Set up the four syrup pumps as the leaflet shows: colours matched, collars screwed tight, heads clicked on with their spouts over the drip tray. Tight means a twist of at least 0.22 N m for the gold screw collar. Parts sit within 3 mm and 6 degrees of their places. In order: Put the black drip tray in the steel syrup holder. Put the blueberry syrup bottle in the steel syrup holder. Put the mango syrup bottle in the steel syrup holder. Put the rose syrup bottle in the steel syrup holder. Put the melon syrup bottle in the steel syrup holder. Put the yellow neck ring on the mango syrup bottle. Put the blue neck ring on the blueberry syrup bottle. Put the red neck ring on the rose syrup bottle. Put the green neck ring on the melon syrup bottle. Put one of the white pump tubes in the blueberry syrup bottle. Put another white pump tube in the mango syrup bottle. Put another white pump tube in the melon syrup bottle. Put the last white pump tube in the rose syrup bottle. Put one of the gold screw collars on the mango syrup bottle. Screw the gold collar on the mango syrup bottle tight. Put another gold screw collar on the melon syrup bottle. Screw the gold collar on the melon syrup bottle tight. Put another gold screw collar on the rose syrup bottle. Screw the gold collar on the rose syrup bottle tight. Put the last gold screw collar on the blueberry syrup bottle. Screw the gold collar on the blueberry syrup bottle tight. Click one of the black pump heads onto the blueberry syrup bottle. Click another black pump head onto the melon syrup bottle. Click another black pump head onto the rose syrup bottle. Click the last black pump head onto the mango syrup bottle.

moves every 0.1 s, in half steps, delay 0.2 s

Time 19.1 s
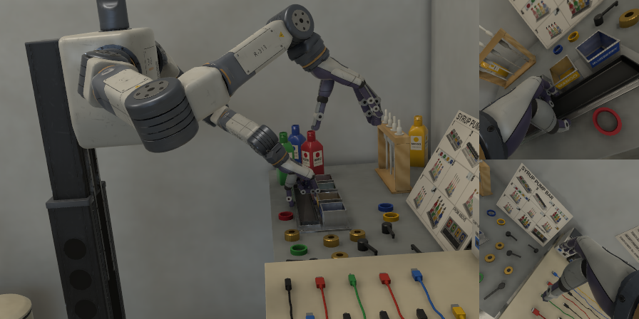C515 R549559526500600500599500514096t515488623i521606624m504606625r487607622l472604602e467538469 L537641641501600500400501500034t515488624i515418626m506459574r490460566l479461559e471578713

L502436499m500500499
L499426498501500502500m500501496
L500424500502500503500m500501498
L500436500m500501497e519472507
L500454500
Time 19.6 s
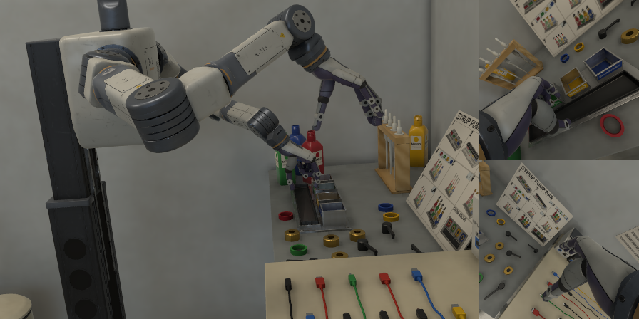C515 R549559526500600500599500514096t515488623i521606624m504606625r487607622l472604602e467538469 L539626641501600500400501500036t515488624i515418626m506456577r490460566l478461559e473574715

L500476500
hold
hold
hold
hold
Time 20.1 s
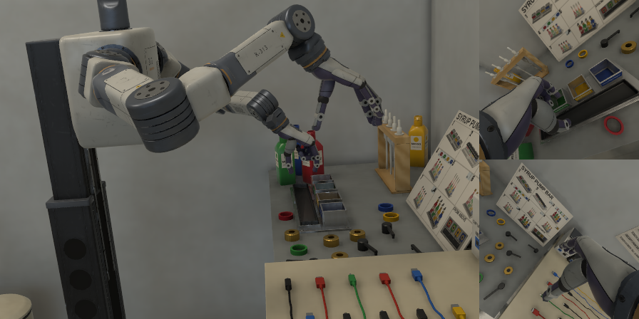C515 R549559526500600500599500514096t515488623i521606624m504606625r487607622l472604602e467538469 L539616641500600501400500500035t515488624i515418626m506457574r490460566l478461559e476569716

hold
L499502498
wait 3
Lt500501500i500499500m500500501
Lt500506501i501492501m500498514r500500503l501501501
Lt500515501i503487501m499484536r499497528l501502516
Lt500521499i505480499m498455547r496469552l499488540
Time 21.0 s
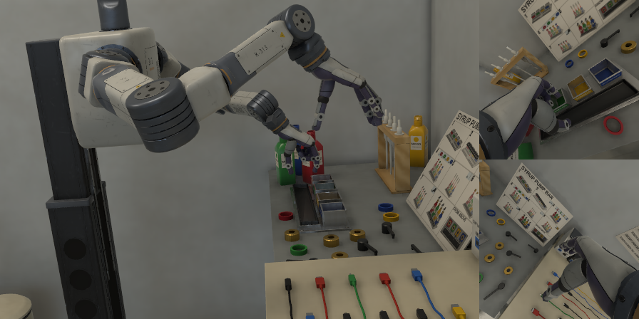C515 R549559525500600500599500514096t515488623i521606624m504606625r487607622l472604602e467538469 L538616641500600501400500500035t515488624i515418626m506457574r490460566l478461559e476570716

Lt500518498i505486499m499447535r496445551l494456546
Li503490498m499455516r498437527l493437527
Lm500475502r501462505l493449505
Lm500488500r501482497l499477495
Lm500495499l500490495
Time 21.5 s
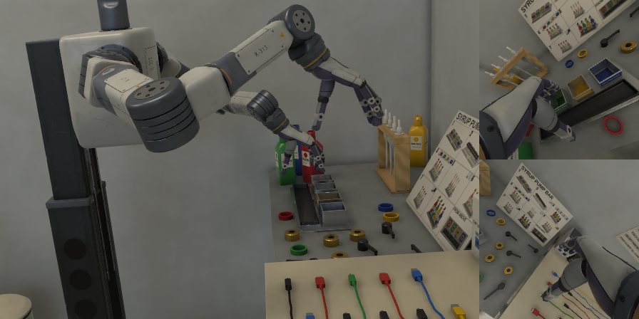C515 R549559525500600500599500514096t515488623i521606624m504606625r487607622l472604602e467538469 L538616641500600501400500501096t515512623i521396625m504401626r487403624l473412609e476570716

Li500499500r500497499
Le487524494
Le476546484
Le469556477
Le469556472
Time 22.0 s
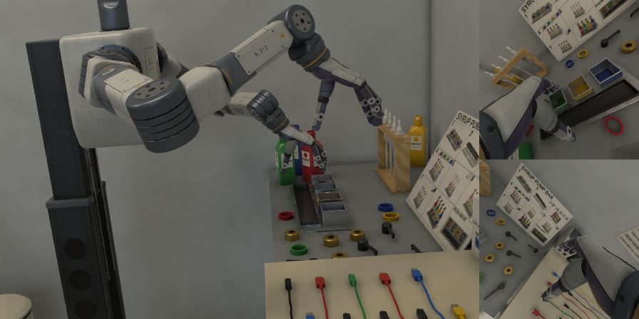C515 R549559525500600500599500514096t515488623i521606624m504606625r487607622l472604602e467538469 L539616641500600500400500501096t515512623i521395625m504394625r487393621l472395602e475571716

Le465558467
Le467558462
L502500499500500500500e466558457
L500500500e469550458
Le481530474
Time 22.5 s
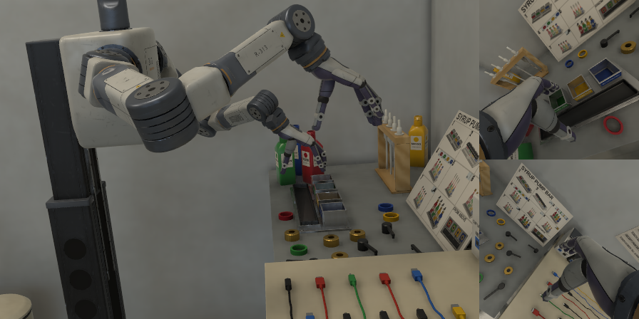C515 R549559526500600500599500514096t515488623i521606624m504606625r487607622l472604602e467538469 L538616641500600500400500501096t515512623i521396625m504394625r487393621l472395602e467586708

hold
hold
hold
L500472504500492500500t500486501i500510501m500510500r500510500l500507504
L501446513503484501500t500484501i500512501m500512500r500512500l500509505
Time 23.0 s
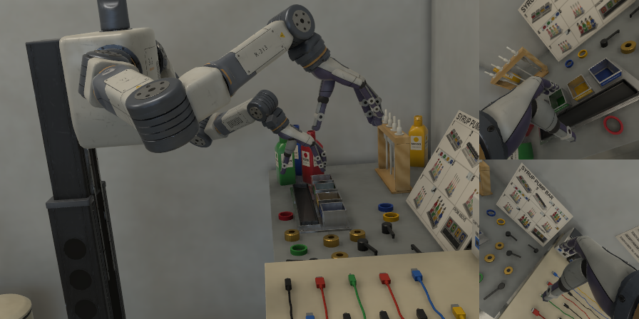C515 R549559525500600500599500514096t515488623i521606624m504606625r487607622l472604602e467538469 L538616641500600500400500501096t515512623i521396625m504394625r487393621l472395602e463593702

L503432536506476501500t500485501i500512500m500512500r500512500l500509505
L505438561507470503500t500495500i500508499m500510500r500505500l500509504
L506450581505468504500t500497500i500504500m500505500r500505500l500504502
L507464595505466504500i501500500m500501500r500505500l500504501
L507476602505468504500t500492500i500502500m500501500
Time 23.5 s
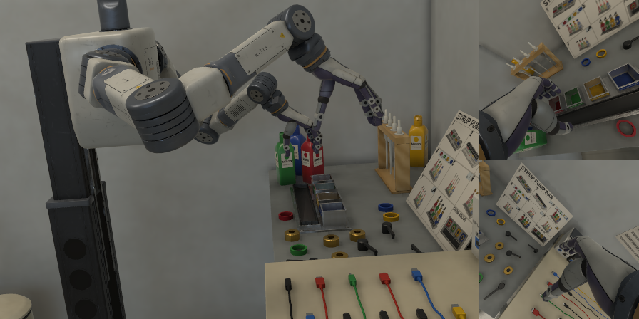C515 R549559525500600500599500514096t515488623i521606624m504606625r487607622l472604602e467538469 L539603650498600503402499482071t515496624i521411625m504409625r488407622l472407608e468591702

L506484605507470503500t500499500i501500500m500501500
L507488606507470503500t500494500i500504500m500503500e480472543
L509488605506472501500t500503500i500501500m500502500
L508486608504472502500i499500500
L506488605504472502500
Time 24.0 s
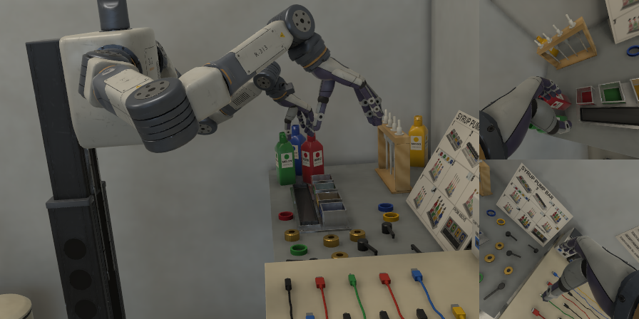C515 R549559525500600500599500514096t515488623i521606624m504606625r487607622l472604602e467538469 L541597678494600506411498454063t515491624i521413625m504412625r488411622l473413610e465585711

L506488605507472503500i500499500
L509488605507472503500
L508488608506470501500
L508488603506468501500
L508492599507466503500
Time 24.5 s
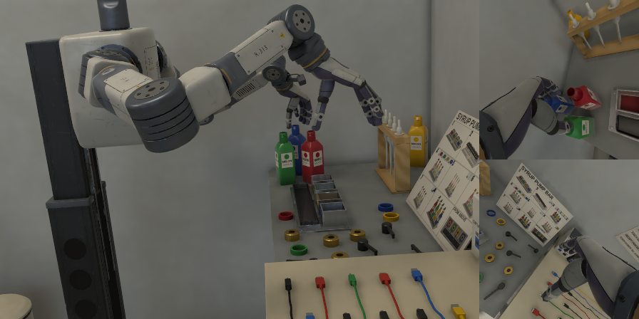C515 R549559525500600500599500514096t515488623i521606624m504606625r487607622l472604602e467538469 L543594706490599508426498433066t515494624i521412625m504412625r488411622l473413610e461578719

L506496588507468503500e507480512
L504506575506476501500e502484511
L505514558503486501500e495490508
L502512534
L500504512
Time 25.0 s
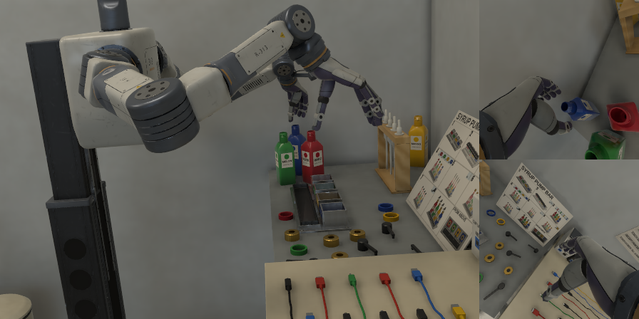C515 R550559525500600500599500514096t515488623i521606624m504606625r487607622l472604602e467538469 L544594729486599509445500416066t515494624i521412625m504412625r488411622l473413610e461573723

L500500500
hold
L500502500
L499508498502498499500
L495516496
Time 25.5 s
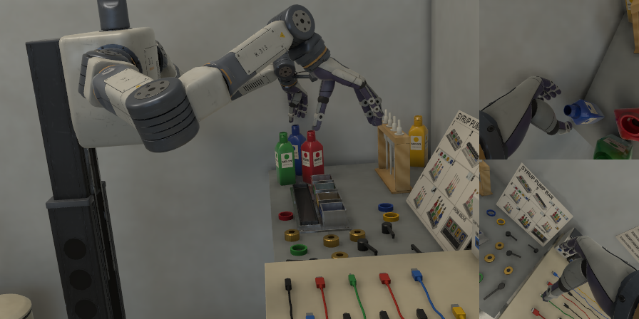C515 R549559525500600500599500514096t515488623i521606624m504606625r487607622l472604602e467538469 L544595732485599509446500416066t515494624i521412625m504412625r488411622l473413610e460572723

L497526495500498500500
L498534497
L499550498
L500562500
L499570498
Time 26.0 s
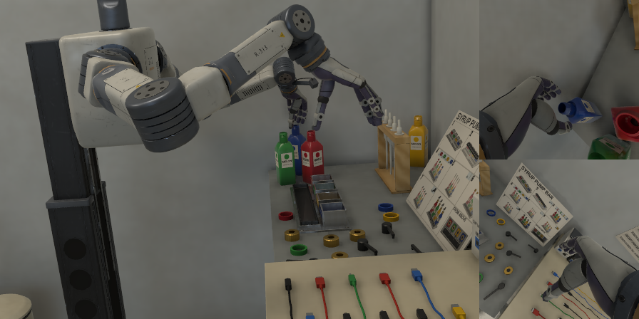C515 R549559525500600500599500514096t515488623i521606624m504606625r487607622l472604602e467538469 L544601731486599509448500415066t515494624i521412625m504412625r488411622l473413610e459574722

L500566500
L500542500
hold
hold
hold
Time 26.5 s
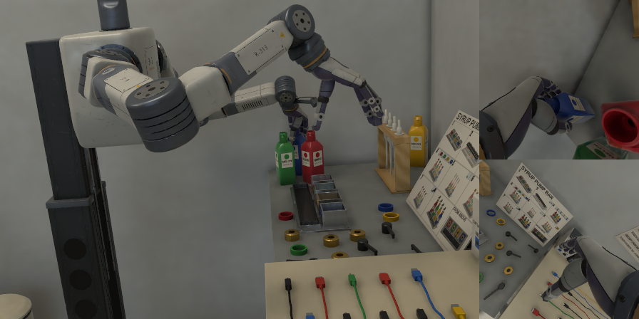C515 R549559526500600500599500514096t515488623i521606624m504606625r487607622l472604602e467538469 L544615731485598509448500415066t515494624i521412625m504412625r488411622l473413610e456579720

hold
hold
hold
L500498500
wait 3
L501512502t500495500i500505500m500505500r500505500l500501499
L500524500l500501499
L498520501t500495500i500505500m500505500r500505500l499500499
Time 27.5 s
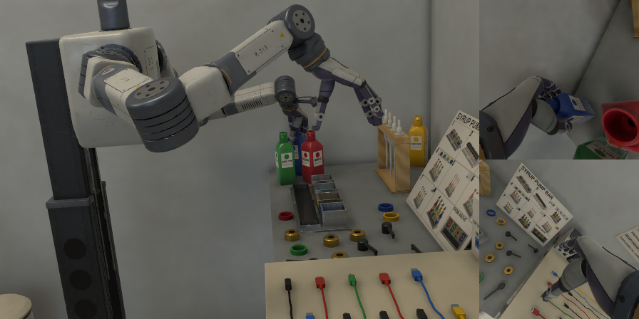C515 R549559525500600500599500514096t515488623i521606624m504606625r487607622l472604602e467538469 L544615731486599509448500415066t515494624i521412625m504412625r488411622l473413610e456579720

Lt500496500i500505500m500505500r500505500l499498499
L500500500t500496500i500505500m500505500r500505500l499497498
Lt500496500i500505500m500505500r500505500l499494498
Lt500493500i500503500m500502500r500505500l499492498
Lt501477497i500511499m500505499r500503500l499493498
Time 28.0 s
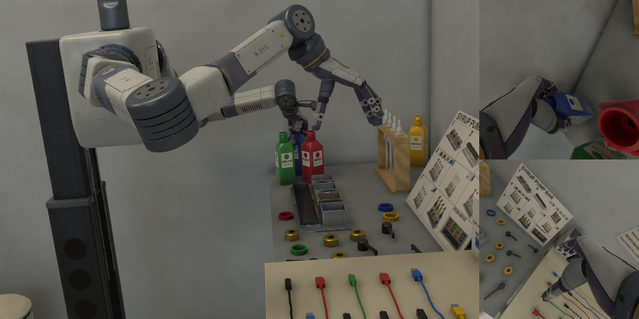C515 R549559526500600500599500514096t515488623i521606624m504606625r487607622l472604602e467538469 L544618731486599509448500415054t515488624i521419625m504419625r488418622l473418611e456580719

Lt503462490i499518497m500509498r500504499l499496499
Lt503459488i499521496m500511497r500505499
Lt503458487i499524495m500514497l500502500
Lt503459487r501506499l500501500
Ll500501500
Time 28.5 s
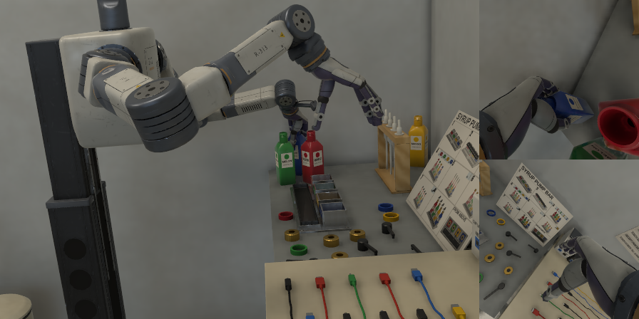C515 R549559525500600500599500514096t515488623i521606624m504606625r487607622l472604602e467538469 L544618731485599509448500415050t516485624i520420625m504420626r487420622l472411609e456580719

Ll500501500
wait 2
L500472500
L500442500
L501406502
L500386500t500459487l500501500e524462520
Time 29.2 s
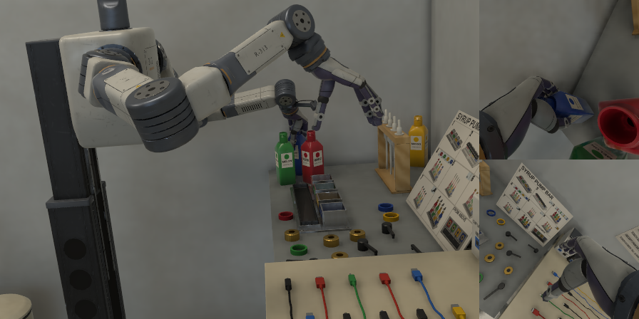C515 R550559526500600500599500514096t515488623i521606624m504606625r487607622l472604602e467538469 L544617731485599509447500415049t517485625i520420625m503420626r488421621l472414610e456580719

L499378498e529458520
L500380496e535458514
L502386485
L504390469500502500500e544454506
L507404439500510500500e534422524
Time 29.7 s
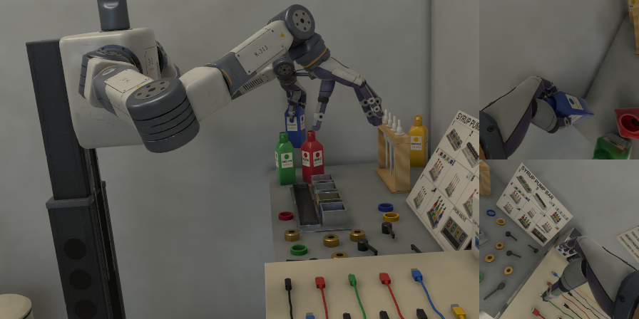C515 R550559526500600500599500514096t515488623i521606624m504606625r487607622l472604602e467538469 L544590731486599509448500415049t517485625i520420625m503421626r488421621l472415610e462571724

L506428416501518502500e523404533
L504460401501522502500e525426517
L505484391498526501500e529456501
L509502386498526501500t499459487l500501500e536474489
L512510384497524499500e542484481
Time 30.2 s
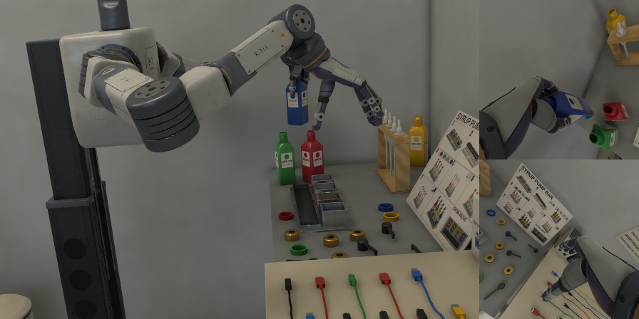C515 R550559526500600500599500514096t515488623i521606624m504606625r487607622l472604602e467538469 L545569717486598511440501420049t516485625i520420625m503421626r488421621l472415610e470553728

L511512382497524499500e549490472
L509510382500524500500e553494464
L507510383500524500500e556494458
L508510384500524500500e556498453
L509510386498524501500e555498449
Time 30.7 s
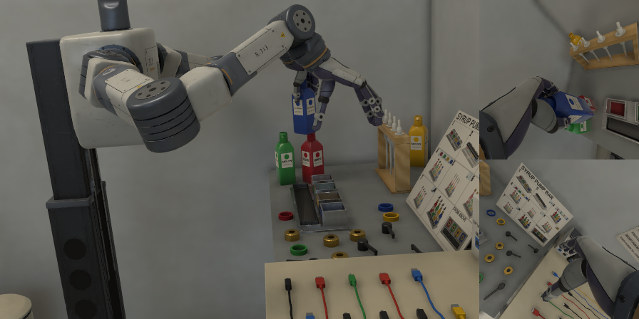C515 R550559526500600500599500514096t515488623i521606624m504606625r487607622l472604602e467538469 L548571685489598514423501437049t515485625i520420625m503420626r488420621l472416610e482549722

L509510386498524501500e555484449
L510510383500524500500e557468448
L507510387499522498500e555456445
L507510387499524498500e551452445
L507510387498524501500e550448436
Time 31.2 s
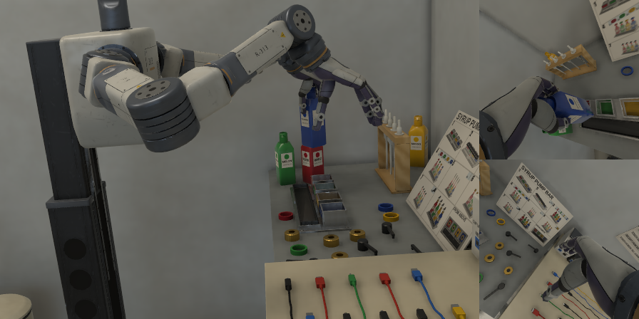C515 R550559526500600500599500514096t515488623i521606624m504606625r487607622l472604602e467538469 L550575655492598516411500455049t515485625i520420625m503420626r488420621l472416610e497546709

L508512389498524501500e545466429
L508516389500524500500e539494426
L508528391499528498500e532512426
L506542400499530498500e523522434
L504564420500530500500e513530452
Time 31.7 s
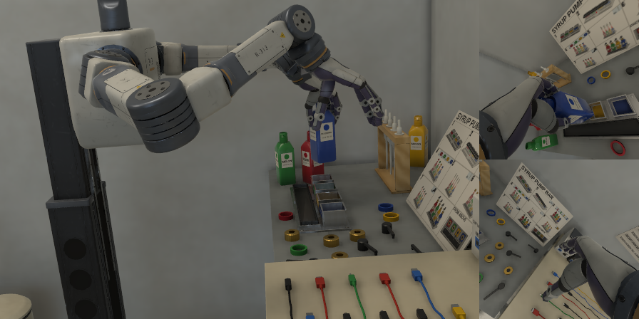C515 R550559526500600500599500514096t515488623i521606624m504606625r487607622l472604602e467538469 L553579625496598518403500475049t515485625i520420625m503420626r488420621l472416610e509537691

L503580441500526500500e503540467
L502582468497522499500e494548487
L500566488497516499500e489544502
L500536500
hold
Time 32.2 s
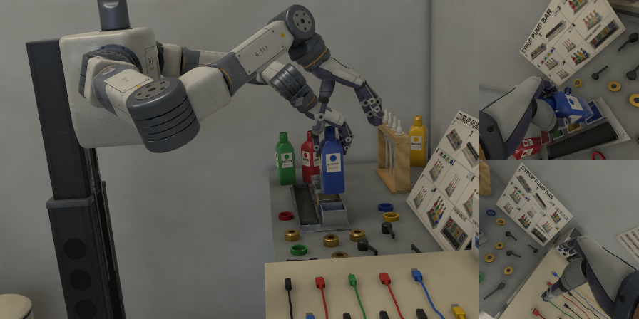C515 R550559525500600500599500514096t515488623i521606624m504606625r487607622l472604602e467538469 L554597605500598518400500500049t515485625i520420625m503420626r488420621l472416610e512546679

L500496500
hold
L498498501500502500500
L499502503500504500500
L498510504499506503500
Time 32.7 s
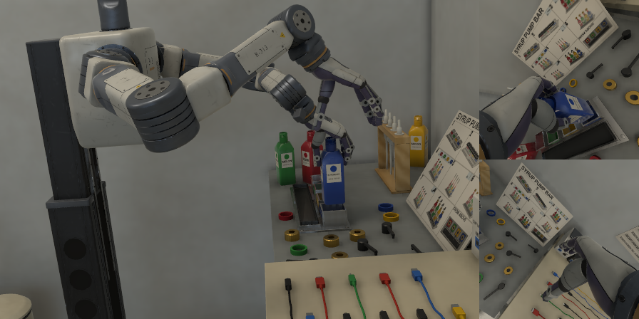C515 R550559525500600500599500514096t515488623i521606624m504606625r487607622l472604602e467538469 L554602605501599517400500503049t515485625i520420625m503420626r488420621l472416610e511549680

L498518504
L498526501498502501500t500459486i501524495m501514496r500505500l500501500
L498534501
L498540501
L500540500
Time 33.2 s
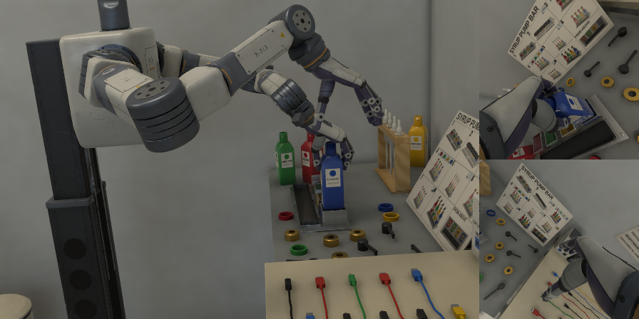C515 R550559526500600500599500514096t515488623i521606624m504606625r487607622l472604602e467538469 L554606606500599516400499506049t515485625i521420625m503420626r488420621l472416610e510551681

L499538498
L499530498
L497518499
L498508501
hold
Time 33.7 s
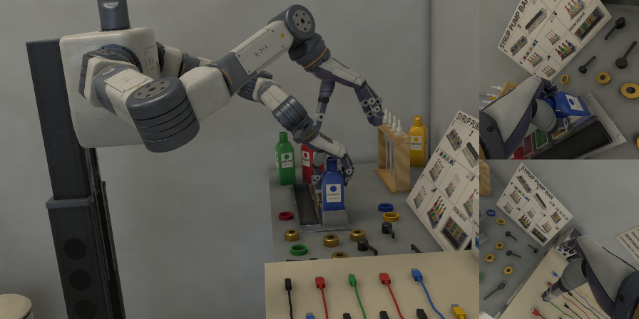C515 R550559525500600500599500514096t515488623i521606624m504606625r487607622l472604602e467538469 L554616606500599516400499506049t514485624i522421626m504420626r488419622l472417610e508557680

hold
hold
L502498499500500500500t502459487i499523495l500501500
hold
hold
hold
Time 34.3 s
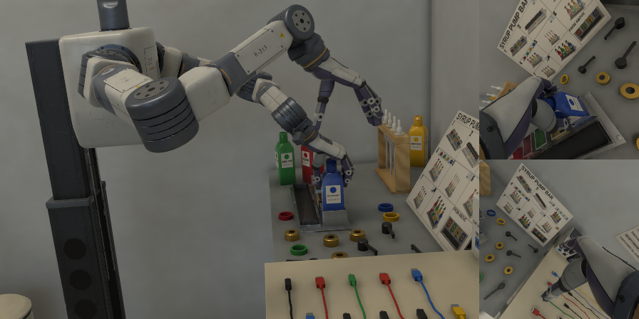C515 R549559525500600500599500514096t515488623i521606624m504606625r487607622l472604602e467538469 L554616605501599516400500506049t514485624i522421625m504420625r488420622l472417610e508557680

L500498500
hold
Lt503459487l500501500
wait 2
L500502500t501478496i500512499m500507499r500503500
L499506503t499500500i500501500m500501500r500500501l500499500
L498508504501500502500t500502500i500498500m500498500r500498500l500497500
Lt499503500i500496500m500496500r500495500l500495500
Lt500511499i500490500m500489500r500491500l501494500
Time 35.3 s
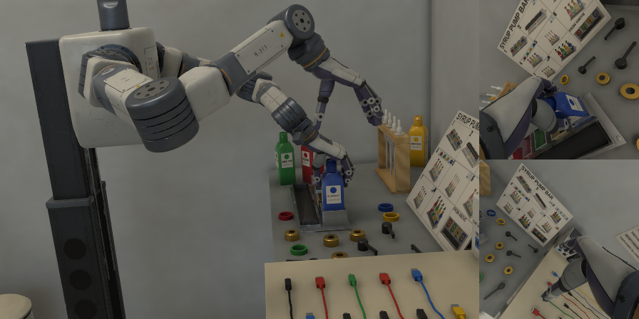C515 R549559525500600500599500514096t515488623i521606624m504606625r487607622l472604602e467538469 L554617605501599516400500507051t515487624i521421626m504420626r487420622l472419610e508557680

Li500488500m500489500r500491499
Lt501506500i500495500m500495500r500497499
Lt501499501i500501500m500501500l500498499
Lm500503500
L502498499t500497500
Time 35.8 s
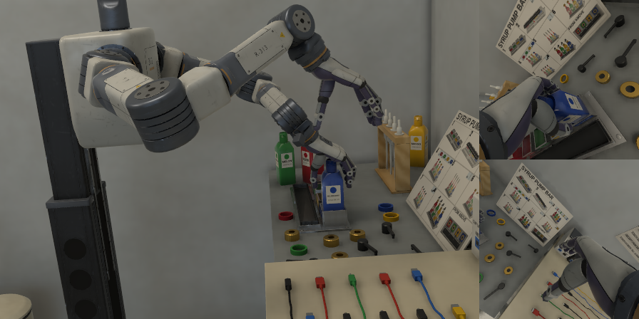C515 R549559526500600500599500514096t515488623i521606624m504606625r487607622l472604602e467538469 L554618606500599517400499507073t515498624i521409626m504409626r487411621l473412609e508558680

hold
L500496500
L498480501
L500454500
L500426500
